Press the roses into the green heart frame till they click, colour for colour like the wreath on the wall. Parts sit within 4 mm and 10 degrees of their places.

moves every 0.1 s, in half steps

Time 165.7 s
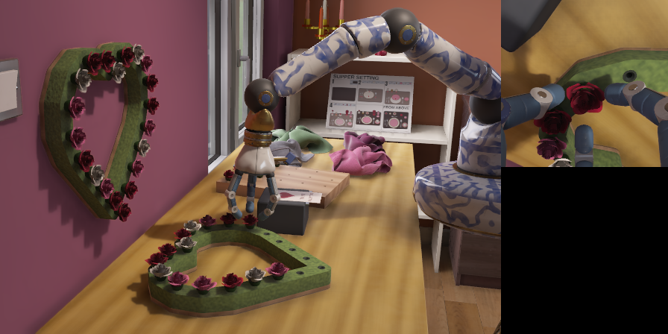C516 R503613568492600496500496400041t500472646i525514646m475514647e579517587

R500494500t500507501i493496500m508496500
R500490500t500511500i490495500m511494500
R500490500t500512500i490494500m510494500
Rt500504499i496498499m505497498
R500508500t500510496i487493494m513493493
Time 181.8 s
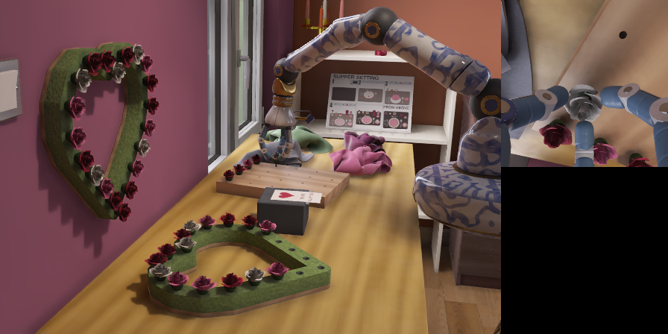C516 R525613699491600499460495409032t500476646i521512646m480511646e585517651

R501420489i494496498
R498424459
R496440426500500500500
R495466403
R494486393e508458432
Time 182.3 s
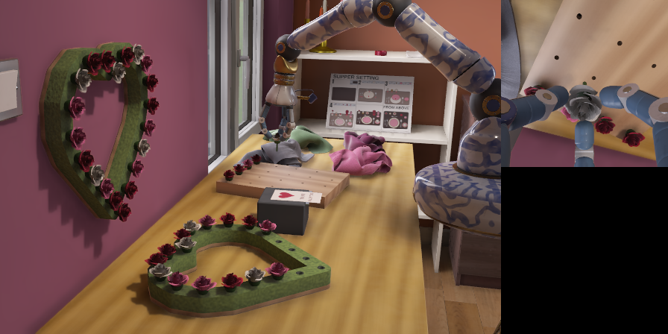C516 R524597686491600499460496409031t500476646i520512646m480511646e590504641

R493498389
R493502389
R494500387
R494500387
R494500387
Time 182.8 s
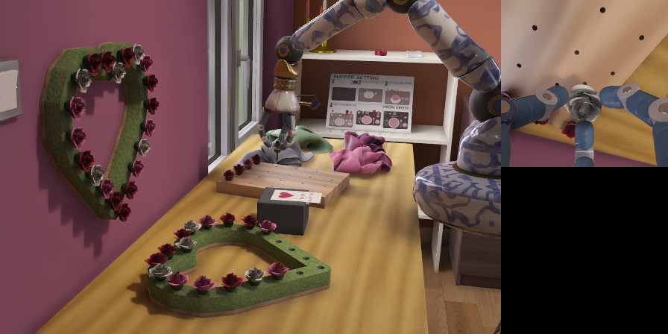C516 R523596657491600500459496409031t500476646i520512646m480511646e593496625

R495500390
R495500390
R495500389
R495500389
R494498387e505496448
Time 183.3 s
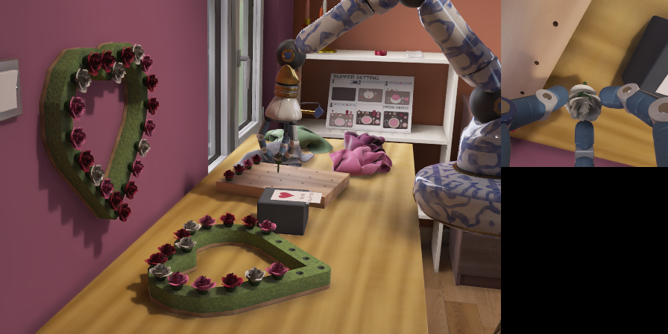C516 R522597628491600500459496409031t500476646i520512646m480511646e595493612

R493498389498500501500e505498448
R494500387
R495500389
R495500390
R495500389
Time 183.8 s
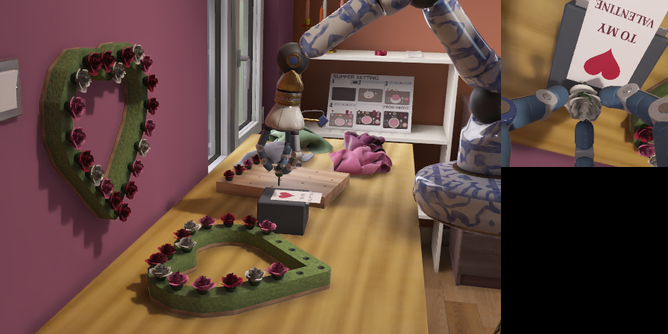C516 R520597599491600500459496409031t500476646i520512646m480511646e596494600

R495500389
R495500389
R495500389
R495500389e496524447
R495502390e496528447
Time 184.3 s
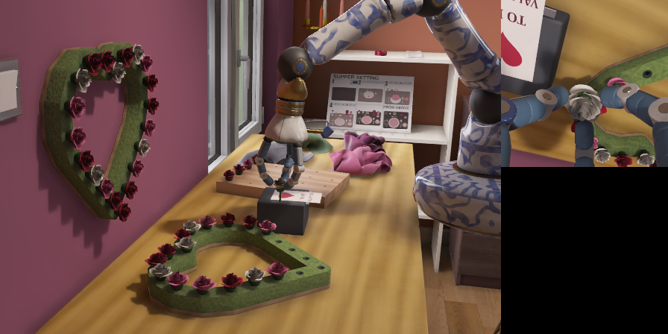C516 R519597570492600500459496409031t500476646i520512646m480511646e595498587

R496510392e493532450
R496522401e490538453
R496540432e487536464
R498552465
R499546490
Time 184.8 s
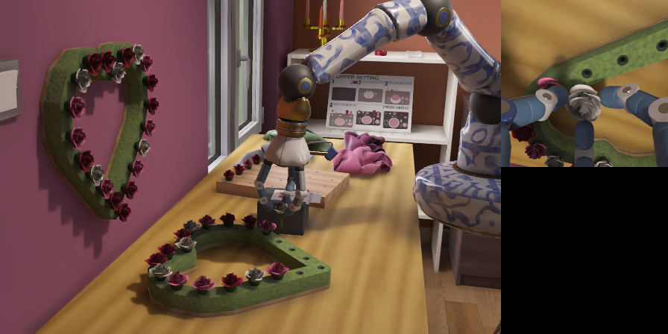C516 R518604549492600500459497409031t500476646i520512646m480511646e592508576

R501532497
R501516502
R501506502
hold
hold
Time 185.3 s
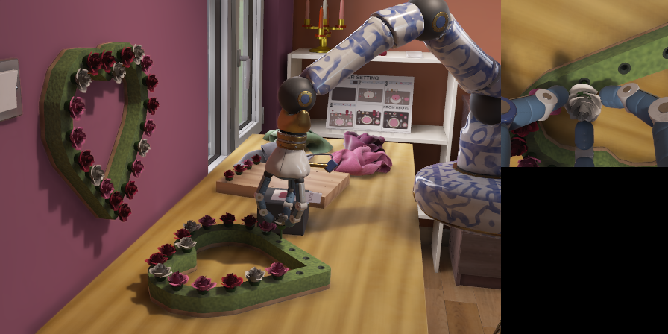C516 R518609549491600500459496409032t500475646i521512646m480511646e591509575

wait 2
R496502501
R494508500
R496520499
R500526500
R500520500
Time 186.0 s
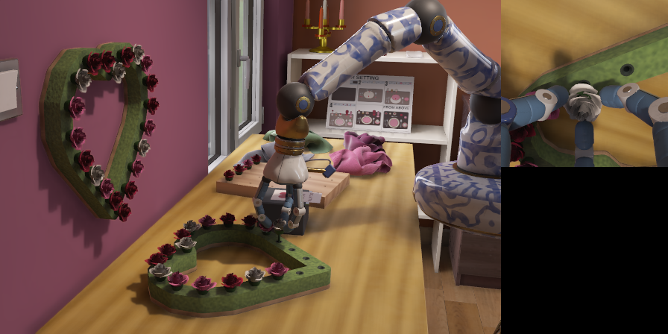C516 R517612549491600500459496409032t500475646i521512646m480511646e589512575

hold
hold
hold
Rt500505498i494498498
R500502500t500504498i496498498m504498498
R500510500t500501500i499499500m502499500
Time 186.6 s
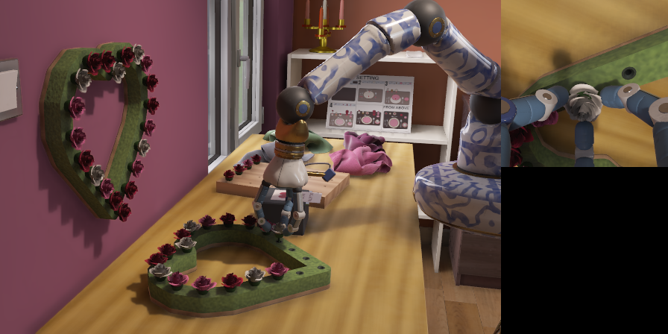C516 R517614549491600500459496409032t500476646i521512646m479512646e589512575

R500518500t500499500i501500500m499500500
R500514500t500498500i501500500
R500502500t500498500i501501500m499501500
R501486502t500498500i502501500m498501500
R501478502
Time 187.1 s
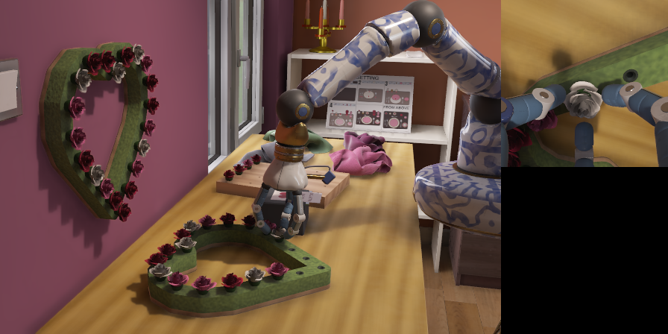C516 R517614549491600500459496409037t500473647i523513646m477513647e588513575

R501484502m498501500
hold
Ri501501500m499501500
hold
R502498499t500503500i498499500m503499500
R500492500t500508500i493496500m508496500
R500488500t500512500i490494500m510494500
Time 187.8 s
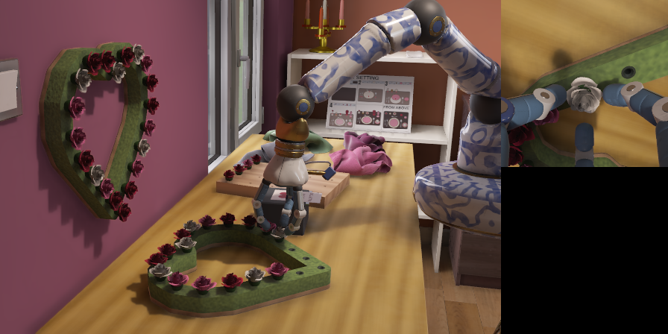C516 R517612549491600500459496409034t500475647i522513647m478513647e589511575

R500490500t500508500i492496500m507496500
Rt500506498i492496497m508495497
R500508500t500502500i498499500m502499500
R500518500t500503499i497498498m504498498
R498526501t500509496i489493494m511494494
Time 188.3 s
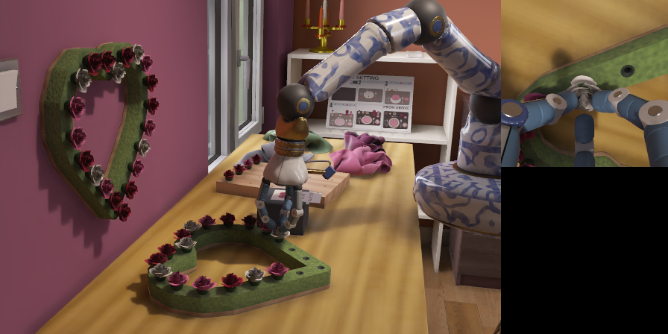C516 R517612549491600499459496409014t500485646i513508645m487507646e589512575

R498530501t500506497i493496497m508496496
R498532501t500504499i495497499m504498498
hold
hold
R498506501t500501499i497498499m502499499
R499484503t500493501i505502501m494503501
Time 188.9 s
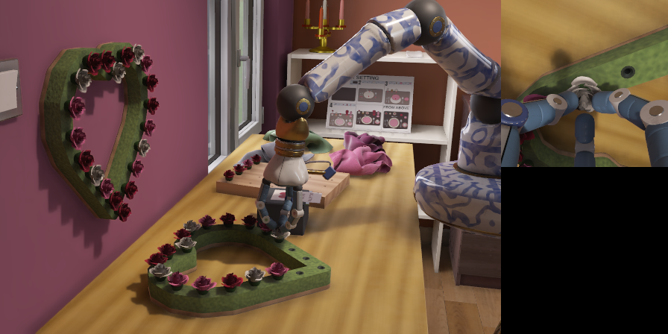C516 R517612549492600500460496409013t500485645i513508645m489507645e589512575

R497462518500502500500t500483501i515507502m484509502
R499448538498504501500t500480501i518510502m481511502
R494464569500508500500
R490486595500510500500e502474535
R490496608500512500500
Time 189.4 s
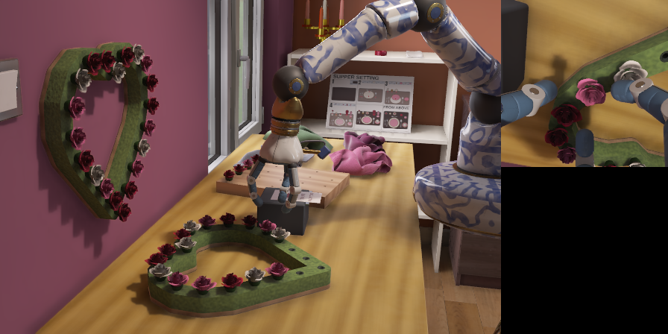C516 R516605565491600499454495411054t500465646i530518647m470518647e591505582

R489498612500512500500
R490500614502514499500
R489500612502514499500
R491500612500512500500
R489500612500512500500
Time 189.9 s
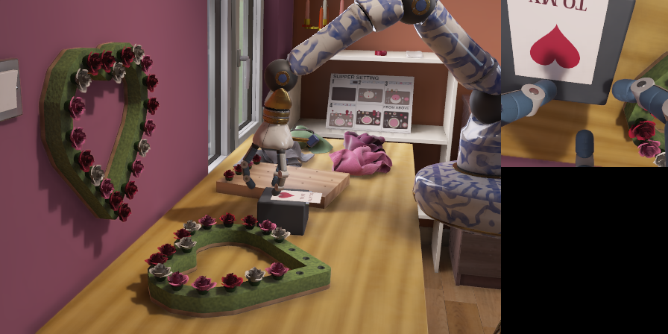C516 R513605594491600500444495417055t500464646i531518647m469518647e589502594

R489502612500512500500
R491502612502512499500
R491500614502512499500e487508540
R490500610500512500500
R488500610501514502500
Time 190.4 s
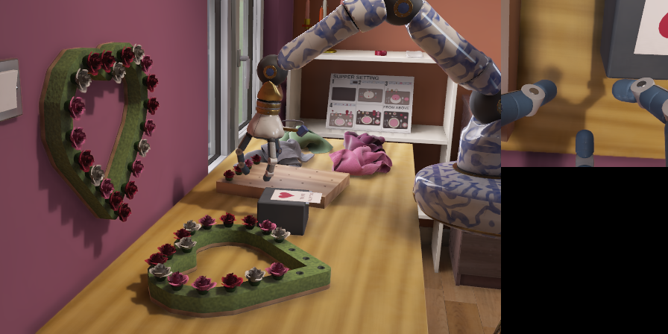C516 R510605623492600501435495424055t500464646i531518647m469518647e585503606

R489502612501514502500
R490500610502512499500
R491500612502512499500
R491500612500512500500
R491502612500512500500
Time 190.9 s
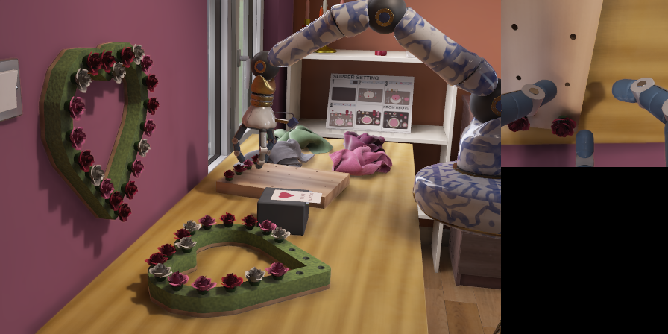C516 R507605652492600502427496432055t500464646i531518647m469518647e581508620

R489502612501512502500
R488502610501514502500
R490500610501514502500
R492502607502512499500
R492506597502510499500
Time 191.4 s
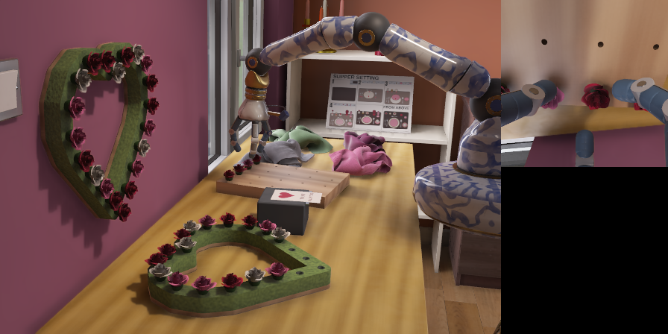C516 R505606681493600503420496441055t500464646i531518647m469518647e577520637

R492514582501510502500
R494522556
R496526535501504502500
R498516513
R499506504
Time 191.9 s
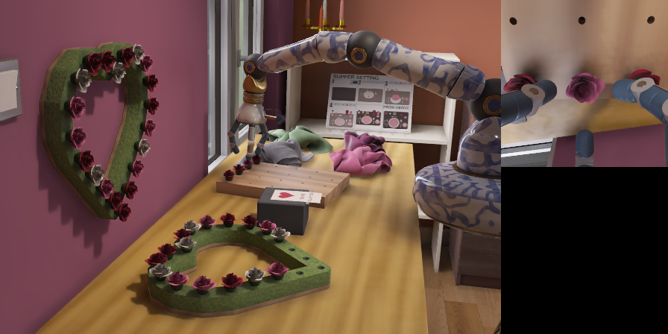C516 R503610692492600504417495444055t500464646i531518647m469518647e575532646

hold
hold
R500516500t500505500i495497500m505497500
R499530498t500510500i490494500m510494500
R499534498t500511500i489494500m510494500
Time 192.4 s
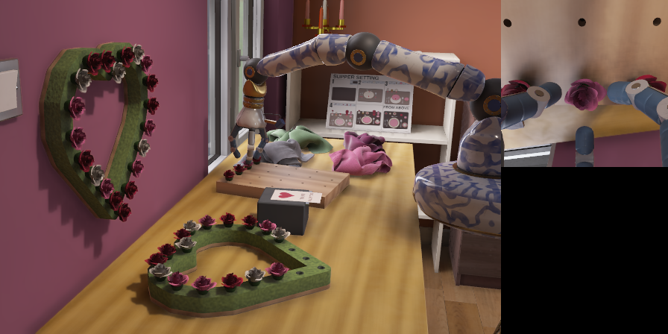C516 R503614692492600504417495444042t500471646i525515647m475515647e575533646

R500528500t500501500i497499499m502498499
R500518500t500505499i493496498m507496498
R500512500i494496497m506496497
Rt500506499m507496498
Ri495497498
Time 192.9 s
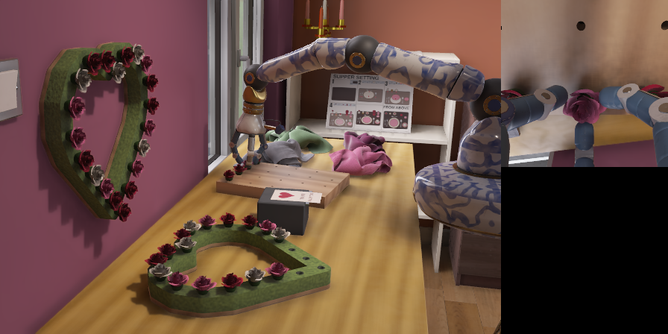C516 R503618692492600504417495444032t500475646i520512645m480511646e574535646

R500498500
R500494500e496500493
R500474500
R499452498
R501430496
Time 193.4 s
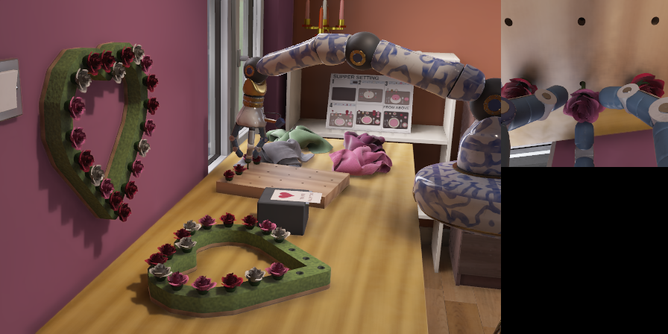C516 R503613692492600504417495444031t500475646i520512645m480511646e574533645

R502418487500498500500
R505424456499494498500
R512442423499492498500
R513468400500490500500
R514488391500488500500
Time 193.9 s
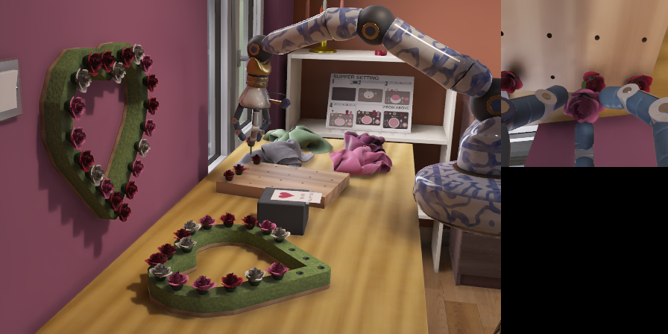C516 R506597675491600503421495439031t500475646i520512645m480511646e579516635

R515498386499486498500
R515500388499488498500
R515500388499488498500
R514498389500488500500
R514498389500488500500e519472442
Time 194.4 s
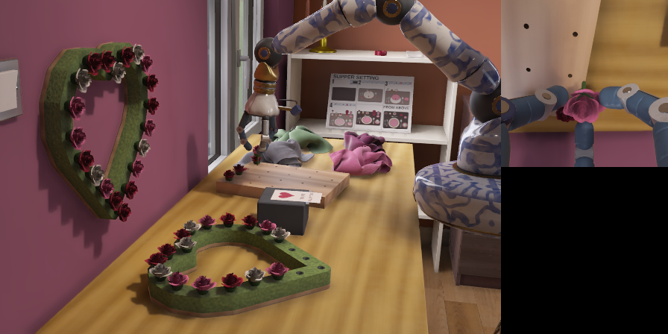C516 R509597645491600503428495430031t500475646i520512645m480511646e585503619

R515500386499488498500e519476442
R515500386499488498500e519480448
R513500387497488499500e519482454
R513498387498486501500e519486454
R515500388500486500500
